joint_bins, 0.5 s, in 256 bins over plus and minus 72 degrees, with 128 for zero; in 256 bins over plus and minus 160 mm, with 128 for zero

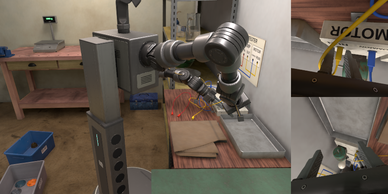R joints 32 115 -87 133 13 -10 31, 341 -528 154, 73 12 -67, -61 55 -57, 77. L joints 53 -19 -81 63 -21 -36 62, 497 -339 58, 40 -70 -59, 87 49 1, 22. Torso joints 754. Base. Camera -604 -981 672, 57 71 -41, 77 -63 -3

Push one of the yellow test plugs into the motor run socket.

128 128 128 128 128 128 128 178 131 141 132 162 104 111 133 52 128 128 128 128
